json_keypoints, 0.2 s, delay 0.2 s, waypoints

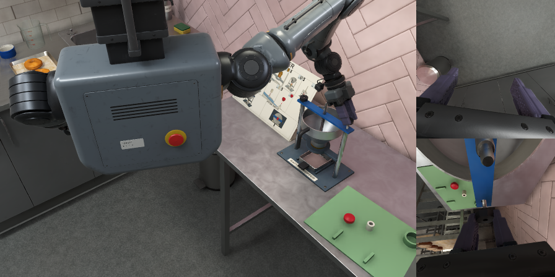R 227 -666 300, -48 -32 -82, 56 -83 0, 29. L 636 204 232, 0 0 -100, 0 100 0, 94. Base. Camera -749 -36 1159, 75 -10 -66, -17 -99 -3
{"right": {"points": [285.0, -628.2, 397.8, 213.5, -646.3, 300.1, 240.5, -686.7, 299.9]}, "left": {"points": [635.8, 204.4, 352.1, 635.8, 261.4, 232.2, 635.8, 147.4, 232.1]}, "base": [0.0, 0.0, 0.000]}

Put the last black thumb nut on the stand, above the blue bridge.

{"right": {"points": [286.1, -629.8, 393.8, 222.3, -659.1, 296.0, 233.3, -675.9, 295.9]}, "left": {"points": [635.7, 204.7, 352.0, 635.8, 261.7, 232.0, 635.8, 147.7, 232.0]}, "base": [0.1, -0.1, 0.000]}
